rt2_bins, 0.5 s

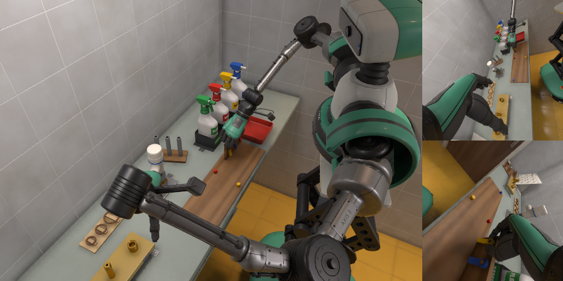R 390 -183 906, 26 -7 -96, 27 96 0, 6, tips 15 31 124, 16 61 126, 6 44 74, -10 40 66, -21 39 60. L 438 422 1259, 0 1 -100, -35 94 0, 96, tips 15 12 123, 21 -106 124, 4 -106 125, -13 -107 122, -28 -104 102. Base. Camera 220 784 1823, 19 -72 -67, -97 -24 -2

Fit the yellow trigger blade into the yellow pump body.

0 128 128 128 128 128 128 255 129 134 127 128 124 126 128 128 124 128 128 125 129 128 125 128 128 128 128 128 128 0 128 128 128 128 128 128 128 128 128 128 128 128 128 128 128 128 128 128
